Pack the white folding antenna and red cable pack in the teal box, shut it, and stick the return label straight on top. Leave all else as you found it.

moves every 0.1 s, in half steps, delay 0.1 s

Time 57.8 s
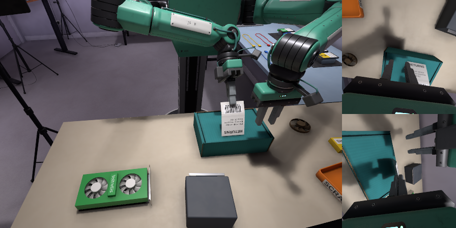C542 R549601365505571430505429429000e456537399 L566605347500600500400500492029e633546412

hold
R497498501
hold
hold
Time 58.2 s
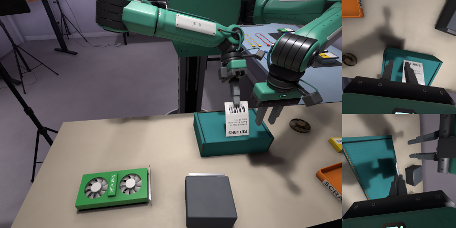C542 R550601365505571430505429429000e457538399 L565605347500600500400500492029e633546412

hold
hold
R497498501
hold
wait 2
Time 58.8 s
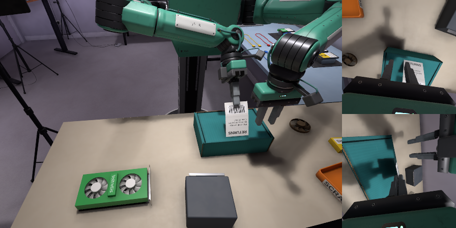C542 R549601364506571430505429429000e456538399 L565605347500600500400500492029e633546412

R499512504
R500524506 L497500503
R499528516 L482512509
R498526525 L465524516
